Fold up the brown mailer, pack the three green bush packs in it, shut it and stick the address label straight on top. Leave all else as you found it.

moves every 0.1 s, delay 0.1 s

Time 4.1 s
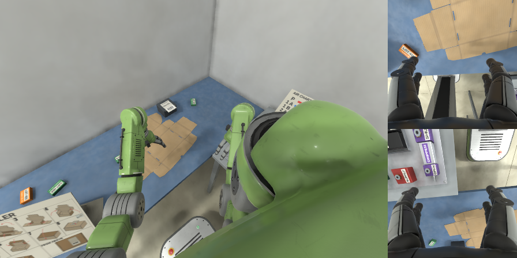C553 R544664349500600500420500440126t518426647i518574647m482574647r482426647e531627278 L441665345500600500580500560126t518574647i518426647m482426647r482574647e447623271 E463552

B498440511
B498442511
B498445510
B499449509
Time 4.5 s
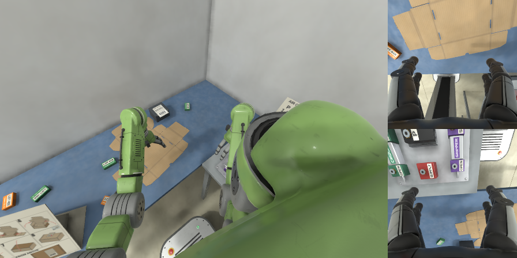C553 R544664349500600500420500440126t518426647i518574647m482574647r482426647e530627277 L441666345500600500580500560126t518574647i518426647m482426647r482574647e446623270 E463552

B499454508
B499459508
B499465507
B499471505
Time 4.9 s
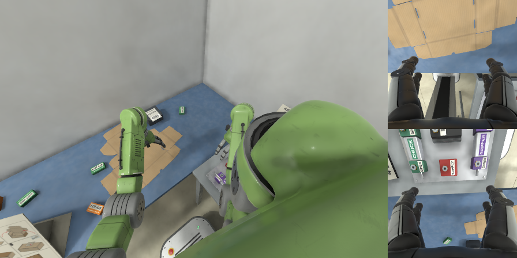C553 R544664349500600500420500440126t518426647i518574647m482574647r482426647e530627277 L441665345500600500580500560126t518574647i518426647m482426647r482574647e446624270 E463552

B499478504
B499485503
hold
hold
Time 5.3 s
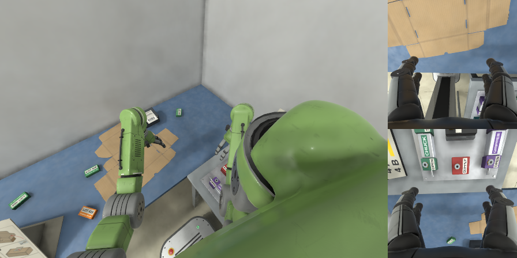C553 R543664349500600500420500440126t518426647i518574647m482574647r482426647e530626276 L441665344500600500580500560126t518574647i518426647m482426647r482574647e446624270 E463552

hold
hold
hold
hold
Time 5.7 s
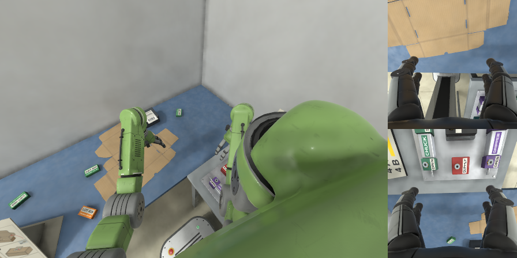C553 R544664349500600500420500440126t518426647i518574647m482574647r482426647e531627278 L441665345500600500580500560126t518574647i518426647m482426647r482574647e447624271 E463552

hold
hold
hold
hold
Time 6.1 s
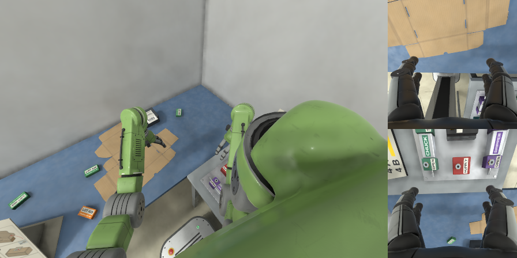C553 R544664349500600500420500440126t518426647i518574647m482574647r482426647e530627277 L441665345500600500580500560126t518574647i518426647m482426647r482574647e446623270 E463552

L499499498 E504500
E524502
E555506
E587509
